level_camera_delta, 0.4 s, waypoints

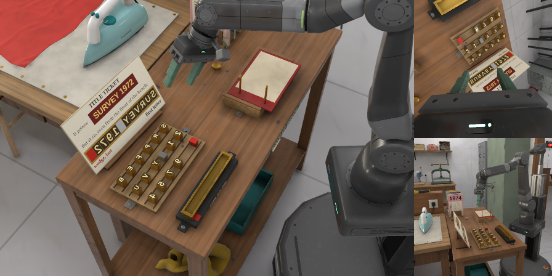R -74 908 857, -42 88 -23, -70 -48 -53, 63. Base. Camera 1124, -1 80 60, 100 1 0

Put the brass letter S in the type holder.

R472544493459557471492 B500500500
